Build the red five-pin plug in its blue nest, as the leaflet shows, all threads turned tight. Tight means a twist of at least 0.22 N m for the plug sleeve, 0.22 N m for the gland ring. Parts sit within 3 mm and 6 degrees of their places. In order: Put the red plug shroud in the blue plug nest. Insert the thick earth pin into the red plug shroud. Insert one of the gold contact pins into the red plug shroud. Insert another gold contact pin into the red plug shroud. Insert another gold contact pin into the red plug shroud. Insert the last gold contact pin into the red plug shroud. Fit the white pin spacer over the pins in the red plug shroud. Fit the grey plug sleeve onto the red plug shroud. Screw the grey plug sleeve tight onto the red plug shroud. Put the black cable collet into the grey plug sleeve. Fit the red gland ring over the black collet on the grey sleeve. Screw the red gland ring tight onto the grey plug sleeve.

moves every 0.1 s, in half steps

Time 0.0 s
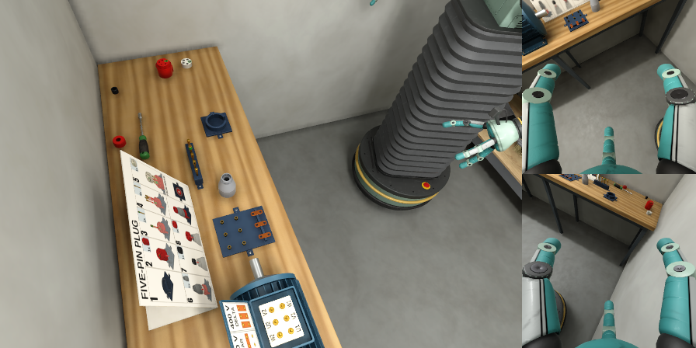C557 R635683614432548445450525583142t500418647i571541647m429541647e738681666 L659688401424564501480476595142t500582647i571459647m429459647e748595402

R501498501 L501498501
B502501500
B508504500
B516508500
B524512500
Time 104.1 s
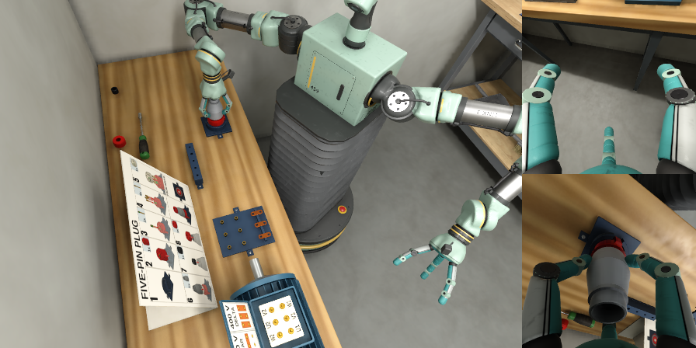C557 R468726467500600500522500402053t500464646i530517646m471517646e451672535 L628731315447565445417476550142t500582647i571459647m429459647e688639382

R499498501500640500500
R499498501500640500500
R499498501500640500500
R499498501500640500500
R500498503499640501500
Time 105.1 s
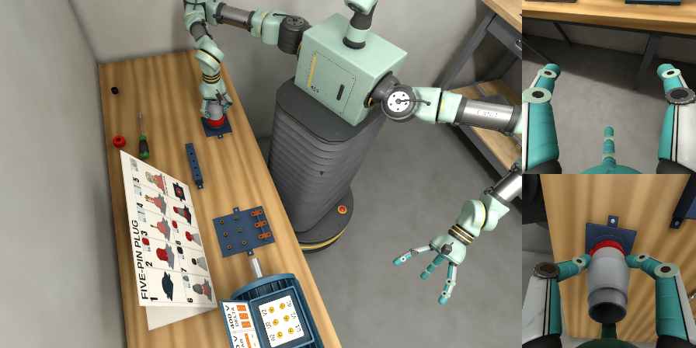C557 R467726468500600501400500508053t500464646i529517646m471517646e451666536 L628731315447565445417476550142t500582647i571459647m429459647e688639382

hold
hold
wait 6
R501496501499498501500t500512496i486492495m513491495
R501496501499488501500t500500501i499500500m501500500
R501496501500450500500t500499500i501501500m499501500
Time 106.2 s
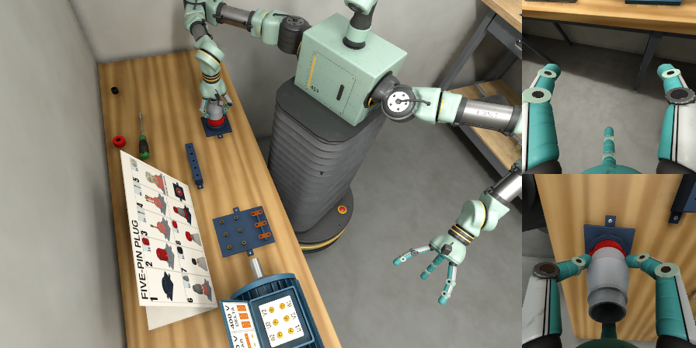C557 R467726468500600500401500510055t500463646i530518646m470517646e451666536 L628731315447565445417476550142t500582647i571459647m429459647e688639382

R500496500500408500500t500498500i502501500m498501500
R500496500500376500500t500497500i503501500m498501500
R500498500500362500500t500498500
R501498501500358500500e500522500
R501498501500358500500i502501500m498502500
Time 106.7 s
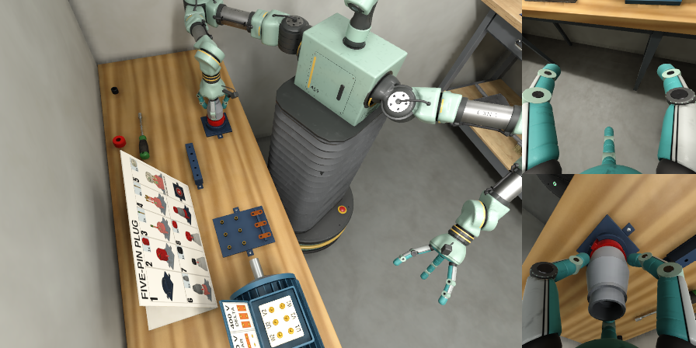C557 R467726467500600500422500437061t500460646i533519646m467518646e451668535 L628731315447565445417476550142t500582647i571459647m429459647e688639382

R504498501500358500500m498502500
R503498500500358500500m498502500
R503498500500358500500
R501498501500358500500
R503500503500358500500
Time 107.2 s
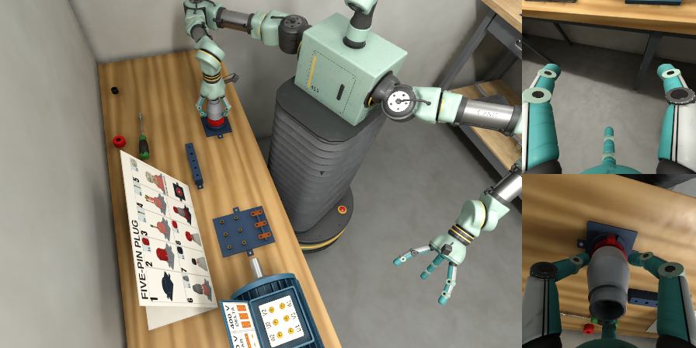C557 R468726467500600500511500401064t500460646i535520646m465520646e451672535 L628731315447565445417476550142t500582647i571459647m429459647e688639382

R503498503500358500500
R503498503500358500500
R503498503500358500500
R501498504500358500500
R501498504500358500500
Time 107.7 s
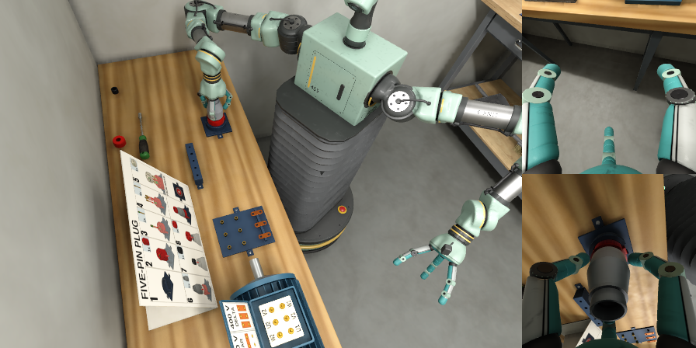C557 R468726467500600500590500456064t500460646i535520646m465520646e451675535 L628731315447565445417476550142t500582647i571459647m429459647e688639382

R501498504500360500500
R501498504500360500500
R500498503500358500500
R500498503499358499500e503528500
R499498504499358499500
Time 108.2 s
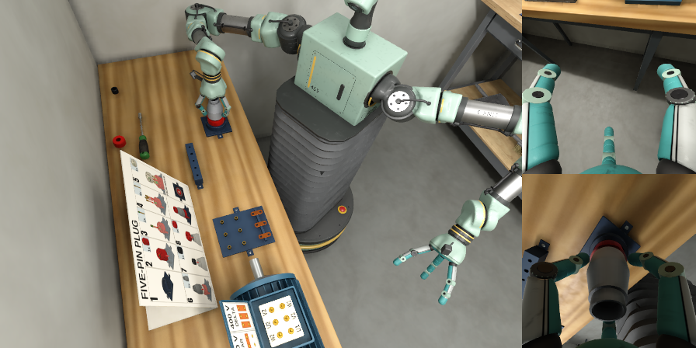C557 R468726468500600500585500552064t500460646i535520646m465520646e451679535 L628731315447565445417476550142t500582647i571459647m429459647e688639382

R499500504499358499500
R499498504499358501500
R500498503499366501500
R500498503499404501500
R500498503500446500500
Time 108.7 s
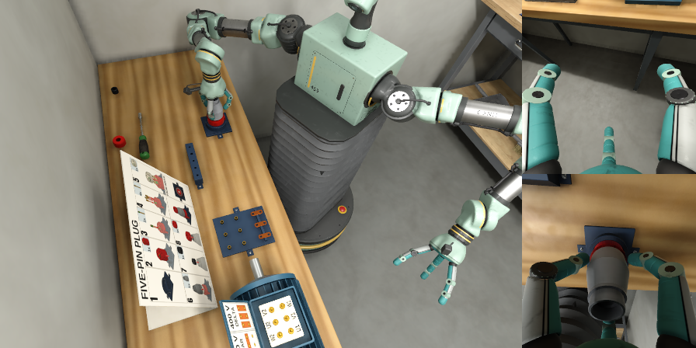C557 R468726468500600500508500600064t500460646i535520646m465520646e452684534 L628731315447565445417476550142t500582647i571459647m429459647e688639382

hold
hold
R501498501
hold
Rt500508500i493496500m506496500
R500498503500502500500t500503500i497498500m503498500
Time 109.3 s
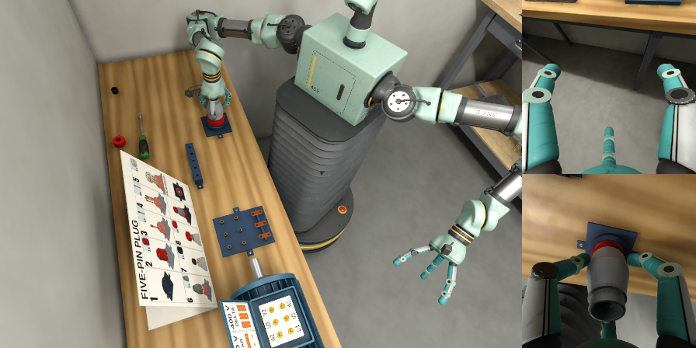C557 R468726468501600500499500600058t500463647i532518646m468519646e452684534 L628731315447565445417476550142t500582647i571459647m429459647e688639382

R500498503500506500500t500510498i488493497m512493497
R500498503500510500500t500517494i479488492m521488492
R501498501500536500500t500524491i472484487m527484487
R501498501500576500500
R501498501500614500500t500522492m526485488e497482503
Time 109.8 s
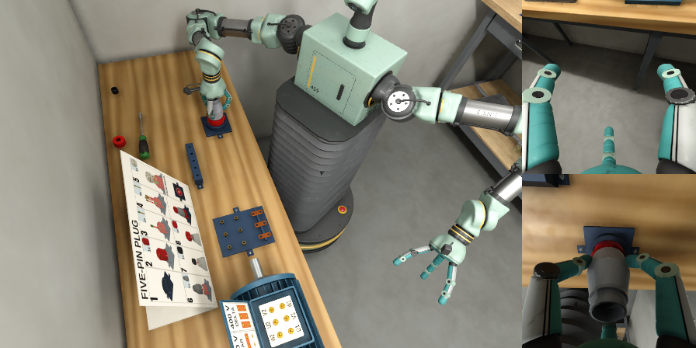C557 R468726468501600500524500597053t500465646i530517646m471518645e452683534 L628731315447565445417476550142t500582647i571459647m429459647e688639382

R501498501500634500500
R503498500500640500500
R503498500500642500500m525484488
R503498500500644500500
R501498499500644500500
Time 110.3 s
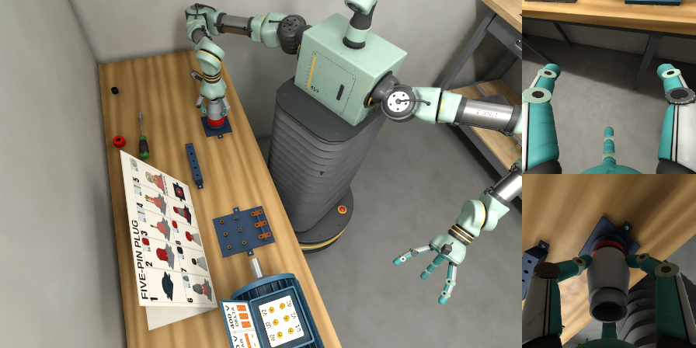C557 R468726468501600500594500533053t500465646i530517646m471518645e451678535 L628731315447565445417476550142t500582647i571459647m429459647e688639382

R501498499500644500500
R501498499500644500500
R500498500500644500500
R500498500500642500500
R499498499500642500500
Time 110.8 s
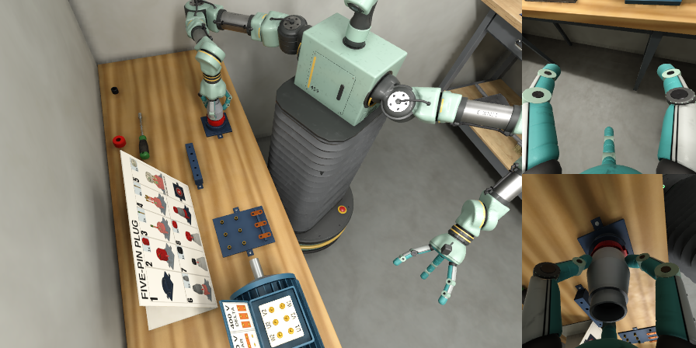C557 R468726468500600500578500438053t500465646i530517646m471517645e451674535 L628731315447565445417476550142t500582647i571459647m429459647e688639382

R499498499500642500500
R499498499500628500500
R499498501500600500500
R499498501500574500500
R500498503499558501500
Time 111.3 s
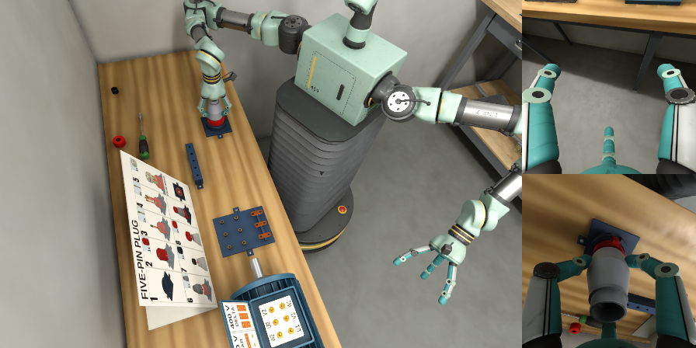C557 R468726467500600500517500401053t500465646i530517646m471517645e451671535 L628731315447565445417476550142t500582647i571459647m429459647e688639382

R501498501499552501500
R501498501499550501500
R499498501500550500500
R499498501500550500500
R499498501500552500500
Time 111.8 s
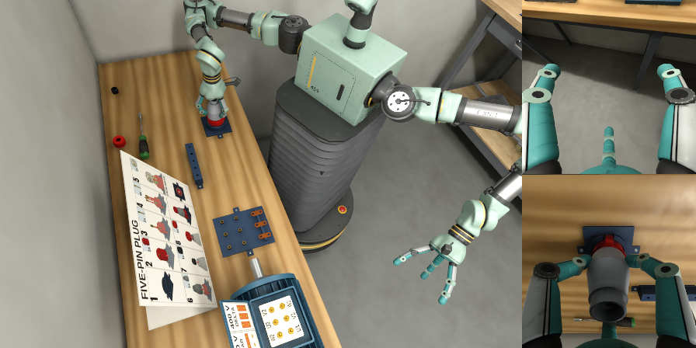C557 R468727467500600500480500402053t500465646i530517646m471517645e451670535 L628731315447565445417476550142t500582647i571459647m429459647e688639382

R499498501500550500500
R499498501500550500500
R499498501500550500500
R500498503500552500500
R500498503499552501500i473484487m523483488
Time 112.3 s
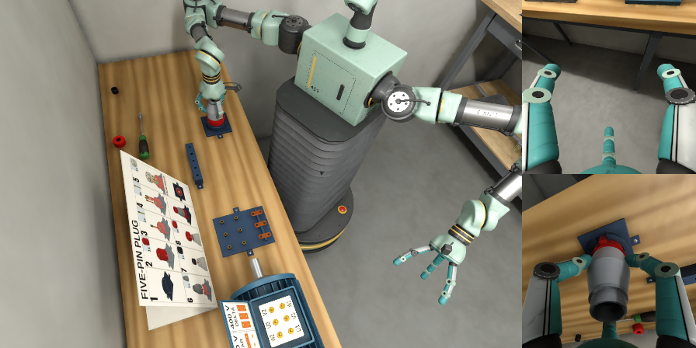C557 R467727467500600500444500417053t500465646i531516646m472518645e451669535 L628731315447565445417476550142t500582647i571459647m429459647e688639382

R501498501499552501500
R501498501499550501500
R501498501500548500500i472486487m521482489
R501498501500486500500
hold
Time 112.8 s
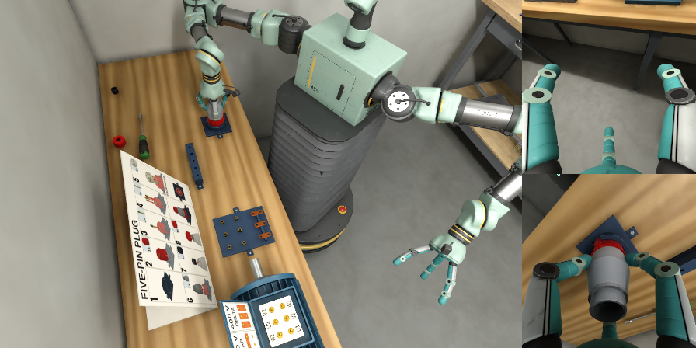C557 R467727468500600500428500430053t500464646i530516646m471517645e451668536 L628731315447565445417476550142t500582647i571459647m429459647e688639382

hold
hold
hold
R500498503500512500500
R500498503500522500500
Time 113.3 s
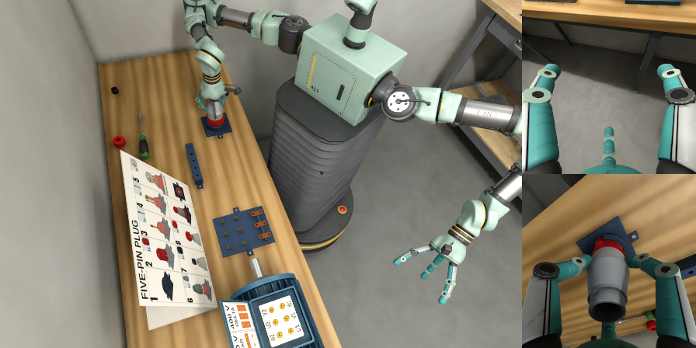C557 R467727467500600500433500426053t500464646i529517645m470516645e451669536 L628731315447565445417476550142t500582647i571459647m429459647e688639382

R500498503500522500500
hold
hold
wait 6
R500498503500508500500
R500498503500514500500
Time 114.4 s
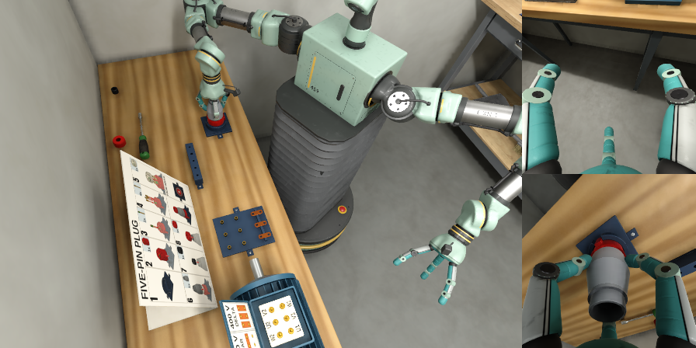C557 R467727468500600500427500431053t500464646i530516645m471517645e451669536 L628731315447565445417476550142t500582647i571459647m429459647e688639382

R500498503500514500500
Rm522481489
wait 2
R501500501t500517495i478489492m517487493
Rt500506499i492496498m506495498
Rt500499500i501500500m499500500
R501494501t500498500i501501500m498501500
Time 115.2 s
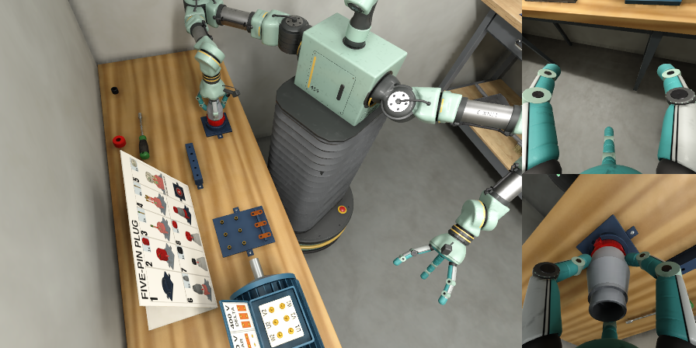C557 R467727468500600500424500435055t500463646i532516646m472518645e451668536 L628731315447565445417476550142t500582647i571459647m429459647e688639382

R501470501t500497500i502502500m497501500
R501440501t500497500i502502500m497501500
R501404501
R501384501i502502500m496501500
R501386501i502503501m496501501
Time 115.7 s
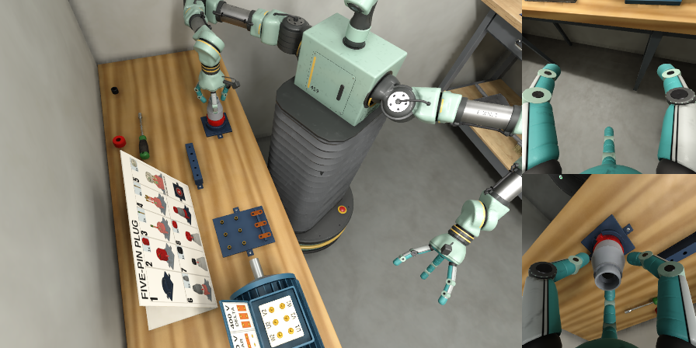C557 R467714468500600500423500436063t500459646i535518646m468520645e451662535 L628731315447565445417476550142t500582647i571459647m429459647e688639382

R500406503t500499501m496501501
R500440503
Rt500499500
Ri500501500
hold
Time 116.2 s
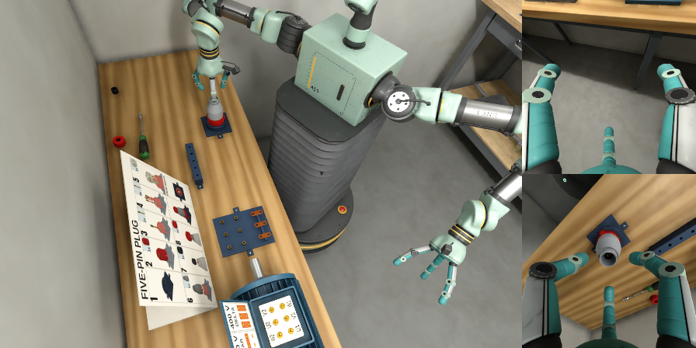C557 R467702468500600500423500436068t500458646i536521647m464521646e451656534 L628731315447565445417476550142t500582647i571459647m429459647e688639382

hold
B499496502
B496486508
B492471517
B488457526
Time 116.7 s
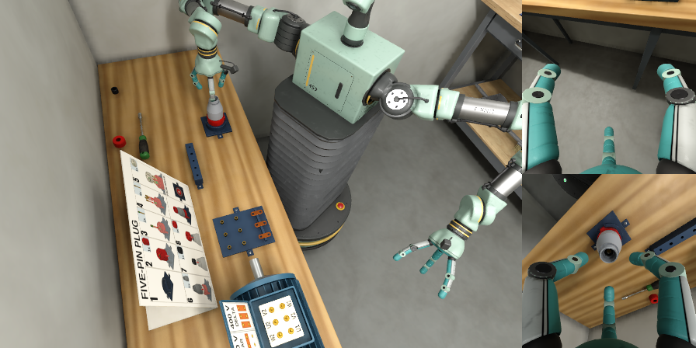C557 R465702469499600501425500433068t500458646i536521647m464521646e447656537 L630732321449565444416475548142t500582647i571459647m429459647e687639389

B485446532
B483440535
B483440534
B485446531
B489457526
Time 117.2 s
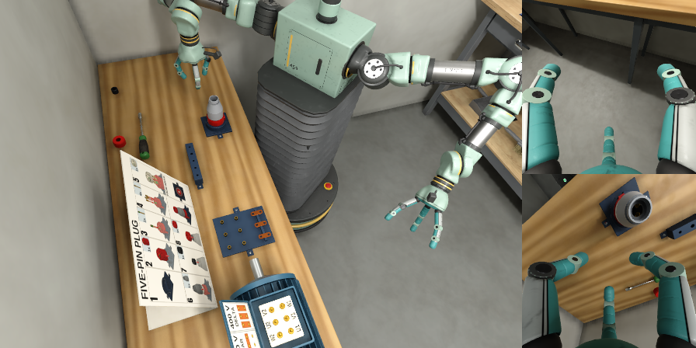C557 R449702484500600500433500426068t500458646i536521647m464521646e426656546 L630730355456564437411476538142t500582647i571459647m429459647e681639426

B492472518
B496487508
hold
R509494497
hold
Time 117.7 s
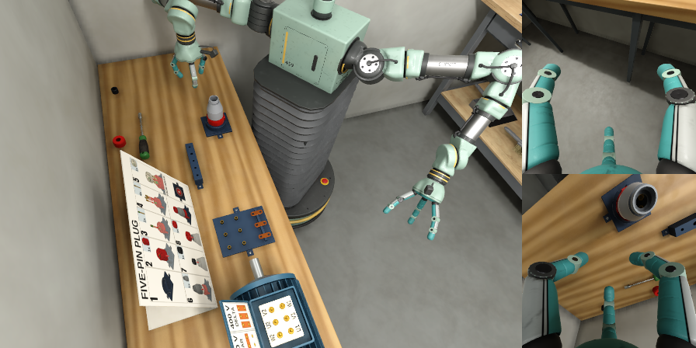C557 R448702484499600501435500424068t500458646i536521647m464521646e420656547 L631732359457565437410475536142t500582647i571459647m429459647e679639436

hold
hold
hold
hold
hold
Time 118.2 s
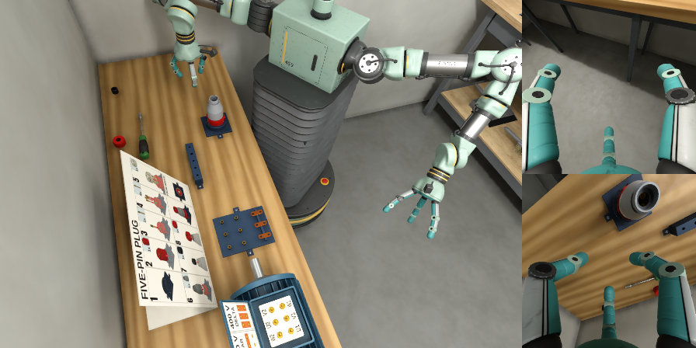C557 R447702485500600500435500424068t500458646i536521647m464521646e420656548 L630731360457565437410476536142t500582647i571459647m429459647e679639436

R479500507500492500500t500504500i496498500m503498500
R450506515500484500500t500511500i491494500m509494500
R416516526500474500500t500506499i492495498m508495498
R395528532500466500500t500501500i498499500m501499500
R383538535500460500500t500501500i498499500m501499500
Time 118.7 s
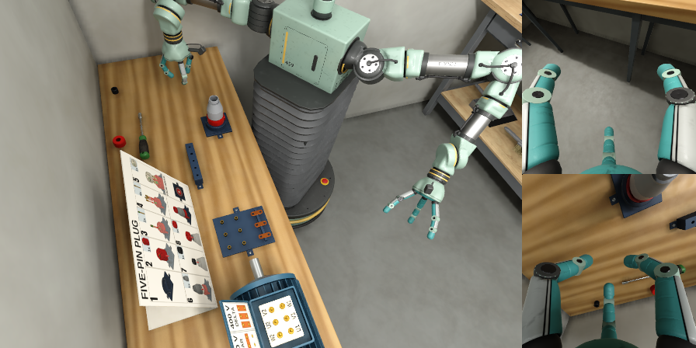C557 R434705488500600500447500415053t500464646i529517646m470517646e421660554 L631731360457565437410476536142t500582647i571459647m429459647e679639436

R382542534500456500500t500511498i488493497m512493497
R386542532499454501500t500502500i498499500m502499500
R392540529499452501500t500504499i494497498m505497499
R398538530499452501500t500498502i504502502m496502502
R403536527499452501500t500499501
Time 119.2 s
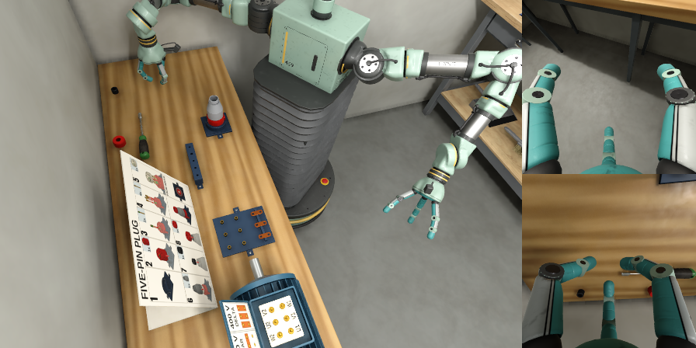C557 R411714494501600500477500403042t500470646i524514646m475514646e424665562 L630731360457565437410476536142t500582647i571459647m429459647e679639436

R406536527500452503500t500499501
R406536527500452503500
R406536527501450501500
R405538525500450500500
R402540525500452500500
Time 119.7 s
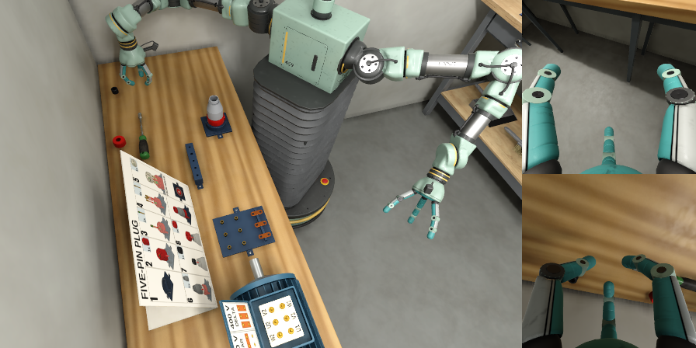C557 R391722499501600500511500401045t500469647i526515647m473515646e423668561 L630731360457565437410476536142t500582647i571459647m429459647e679639436

R398542527499452501500
R392544529499452501500
R386548532500454503500
R391548531500458503500
R399546528500464503500
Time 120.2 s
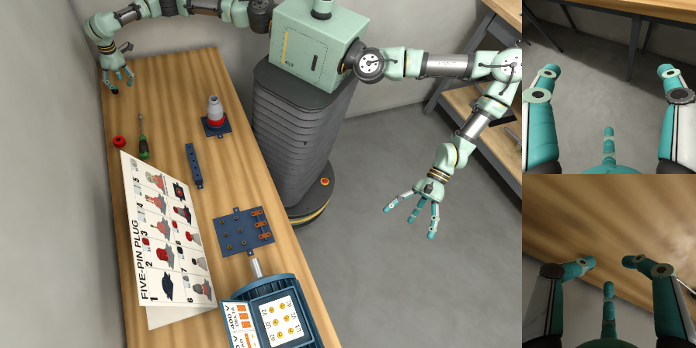C557 R371731504501600500539500408045t500469647i526515647m473515646e421673553 L630731360457565437410476536142t500582647i571459647m429459647e679639436

R422536523500470503500
R443528516499478501500
R469516508
hold
hold
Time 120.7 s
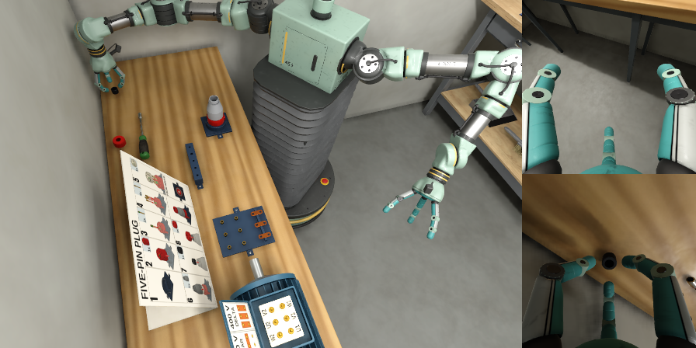C557 R359737507501600500552499415045t500469647i526515647m473515646e419676544 L630731360457565437410476536142t500582647i571459647m429459647e679639436

R501496501501500501500
hold
hold
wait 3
R501496499
hold
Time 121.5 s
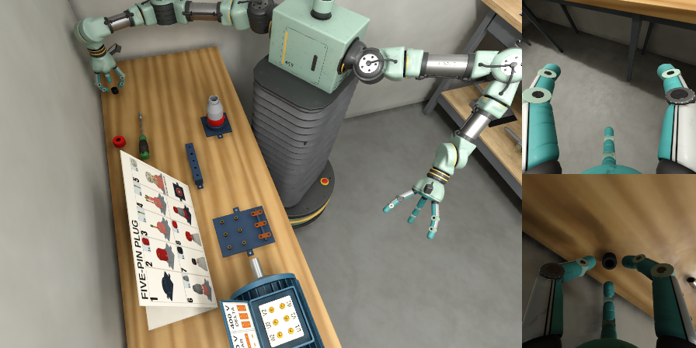C557 R359737507500600500552500414045t500469647i526515647m473515646e419676544 L630731360457565437410476536142t500582647i571459647m429459647e679639436

hold
hold
R503506503499492501500t500504500i496498500m504498500
R504516504499486501500t500505500i495498500
R506526506499486501500t500505500i495497500m504498500
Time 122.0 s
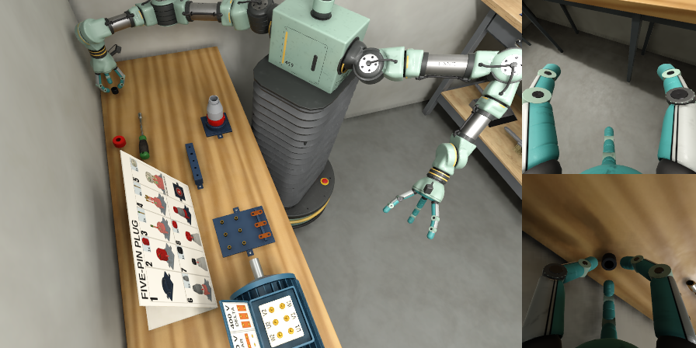C557 R359738507500600500555500416040t500472647i524514647m475514646e419677544 L630731360457565437410476536142t500582647i571459647m429459647e679639436

R504528504t500502499i497498499m503499499
R503526503500496500500t500510497i488493495m512493496
R501518501t500503499i496498498m503498499
Rt500508497i489494495m510494496
Rt500496502i506503503m496503502
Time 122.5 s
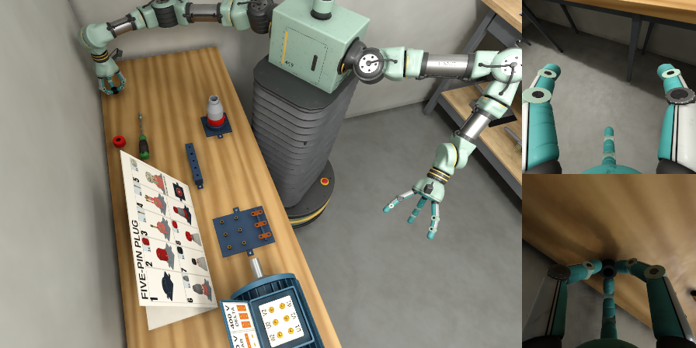C557 R360743507500600500558500419023t500480645i515509644m483509644e420679545 L630731360457565437410476536142t500582647i571459647m429459647e679639436

Rt500495503i507504504m495503503
Rt500494503i508505504m494504503
Rt500498501i503502501m498502501
hold
Rt500507499i494496499m507496500
R501498501500498500500m509494499
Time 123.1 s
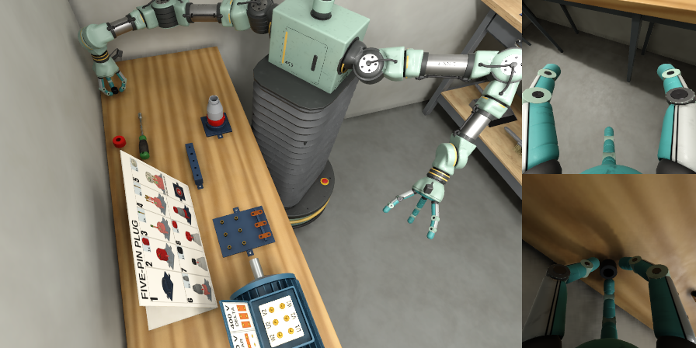C557 R360743507500600500558500419032t500476647i521512647m480512647e420679545 L630731360457565437410476536142t500582647i571459647m429459647e679639436

Rt500507499i494497499m505497499
R500498500500496500500t500505500i495497500m505497500
R507486499500492500500t500503499i496498498m504498498
R518464493500488500500t500507497i490494495m511494495
R541442485500480500500t500511494i485491491m515491491
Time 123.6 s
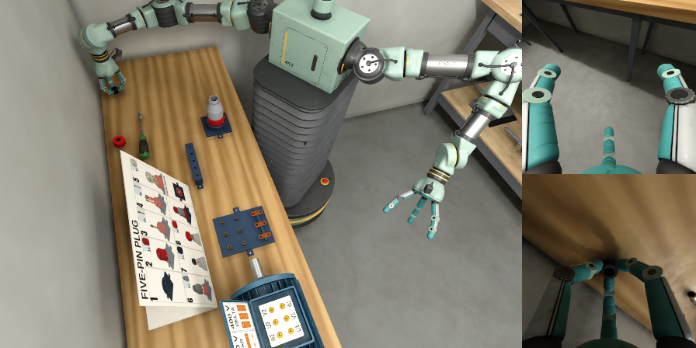C557 R360742507500600500561500421021t500482647i517510647m485509647e420678545 L630731360457565437410476536142t500582647i571459647m429459647e679639436

R571426476500472500500t500509496i488493494m512493494
R598424466500462500500t500508496
R615428461500458500500t500509495i487493493m513493493
R621436458499454499500t500511495i486492492m515492492
R621442458500452497500t500512494i484491491m516491490
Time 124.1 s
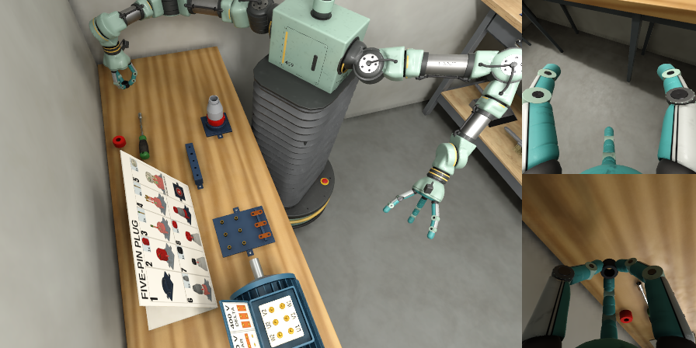C557 R379728500499600500579501438019t500482646i516509646m486508646e422673556 L631731360457565437410476536142t500582647i571459647m429459647e679639436

R617446459500450497500
R614452459501450499500m516491491e500480506
R608456462500448500500
R607460463500448497500
R602462465500448497500
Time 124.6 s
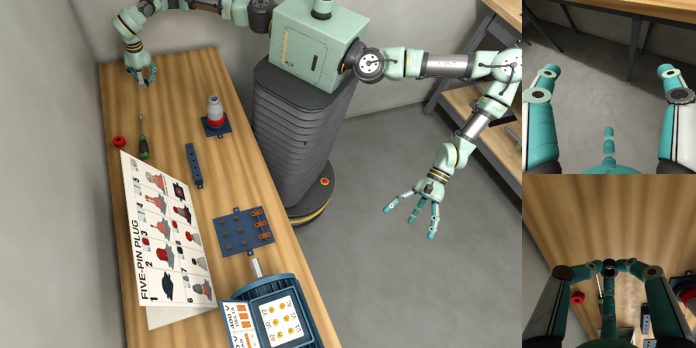C557 R401718492499600500595501470019t500482646i516509646m486508646e422669559 L630731360457565437410476536142t500582647i571459647m429459647e679639436

R601464463500450497500
R601466463500450500500
R601466463500450500500
R604466463500450500500
R607466463499450499500
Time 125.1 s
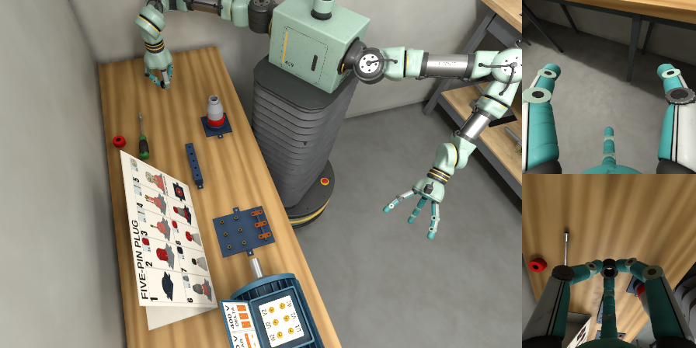C557 R422711484499600500600501505019t500482646i516509646m486508646e421667553 L630731360457565437410476536142t500582647i571459647m429459647e679639436

R612468461500450497500
R618468458501450499500
R624470455501452499500
R629470455500452500500
R628476457499456499500
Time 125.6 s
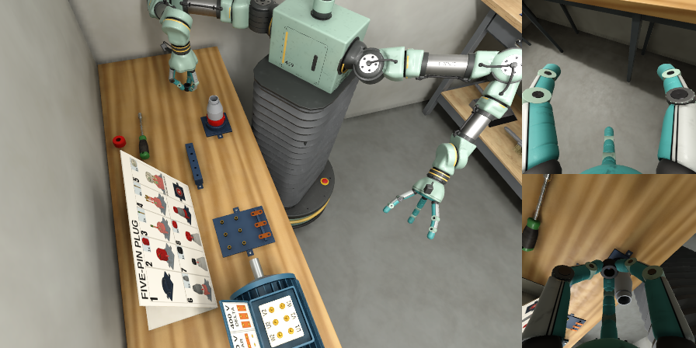C557 R446705475500600500592500540019t500482646i516509646m486508646e418663536 L631731360457565437410476536142t500582647i571459647m429459647e679639436

R624484458499460499500
R604496463499468499500
R578508474500474500500
R548512484500484500500 L500496503
hold
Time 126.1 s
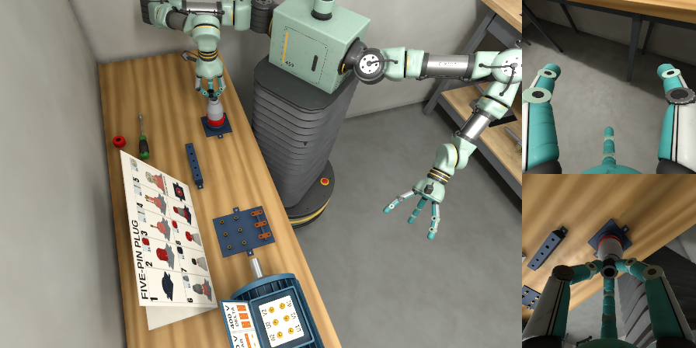C557 R467705468499600500580501560019t500482646i516509646m486508646e418660516 L631731360457565437410476536142t500582647i571459647m429459647e679639436

R508504500500496497500
hold
hold
hold
hold
hold
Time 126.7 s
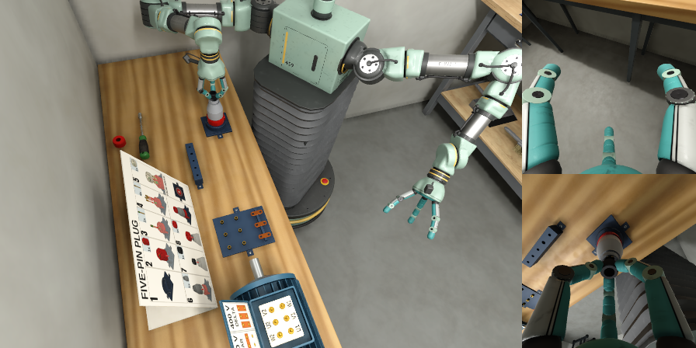C557 R468705467500600500579500561019t500482646i516509646m486508646e418661515 L631731360457565437410476536142t500582647i571459647m429459647e679639436

R499498504
hold
hold
R499500504
hold
hold
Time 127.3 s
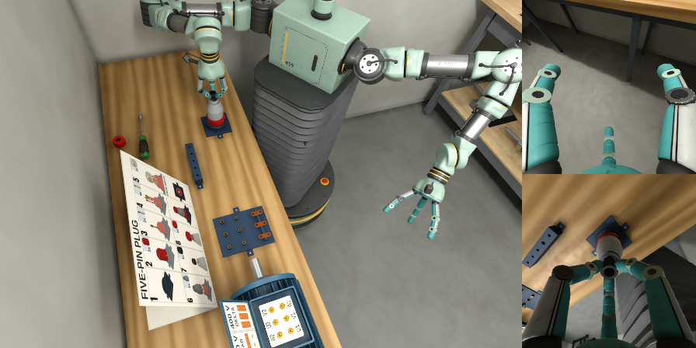C557 R468706468500600500579500561019t500482646i516509646m486508646e418661515 L631731360457565437410476536142t500582647i571459647m429459647e679639436

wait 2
R503502503
R503506503
R503510503499500501500
R501512504
R501512504
R500512503
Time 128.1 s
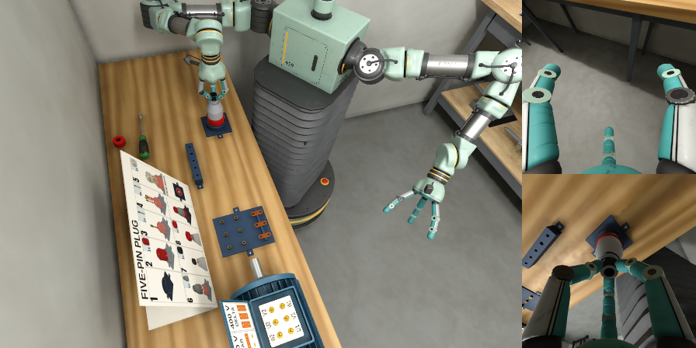C557 R468708468500600500579500561019t500482646i516509646m486508646e418663515 L631731360457565437410476536142t500582647i571459647m429459647e679639436

R499512501
R499512501
R500498503
hold
Ri484491492m515492492
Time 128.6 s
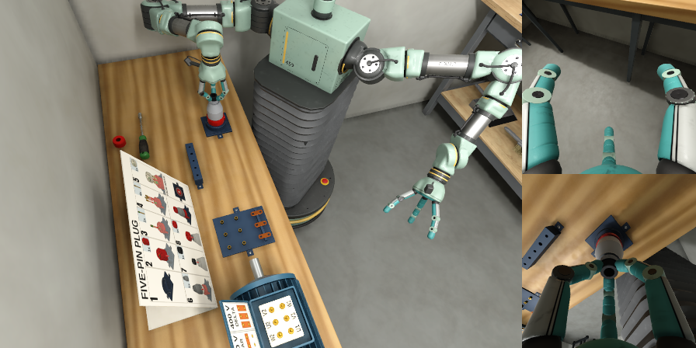C557 R468709468500600500579501561019t500482646i516509646m486508646e418664515 L631731360457565437410476536142t500582647i571459647m429459647e679639436

hold
hold
hold
R500500503t500510495i486492493m513493493
Rt500504498i494497497m505497497
Rt500499500i500501500m499500500
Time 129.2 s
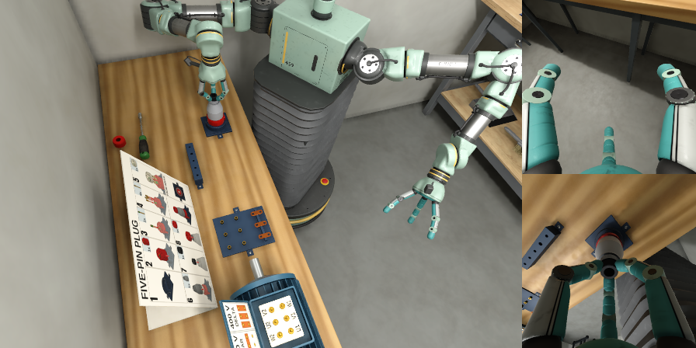C557 R468709468500600500579501561020t500482646i516509646m486508646e418664515 L631731360457565437410476536142t500582647i571459647m429459647e679639436

R500498503t500498500i502501500m499501500
Rt500497500i503502500m498502500
R499492504t500497500i504502501m497502500
R497474503500502500500t500490500i509505500m490506500
R493456501497504503500t500483500i515509500m483510500
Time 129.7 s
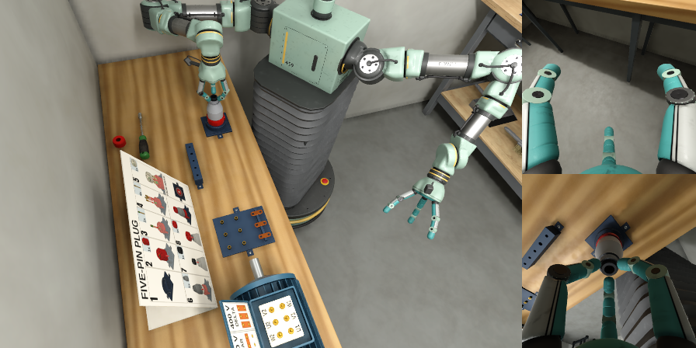C557 R468708468500600500579500561028t500477646i520511646m482510646e418663515 L631731360457565437410476536142t500582647i571459647m429459647e679639436

R476452495490510507500t500485500i513508500
R455464491480514514500
R427488482469520522500m496502500
R406508477461526529500m498501500
R389526471457534533500t500499500
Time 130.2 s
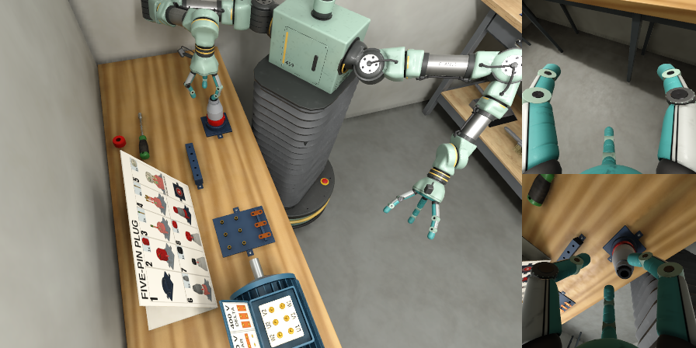C557 R460702465491599489584514553062t500461646i534520646m466520646e418660522 L631731360457565437410476536142t500582647i571459647m429459647e679639436

R380534468453538535500
R380540468451540536500
R384544470450542535500e506592558
R392546471447542532500
R396546473446540530500
